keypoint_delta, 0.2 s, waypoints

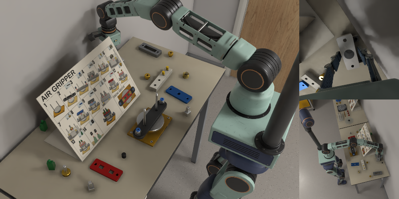R -167 1005 1215, 0 100 0, -63 0 78, 62. Base. Camera 1054, 1 72 69, 100 -1 0

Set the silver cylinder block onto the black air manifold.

R500500500486500518515500482 B500500500
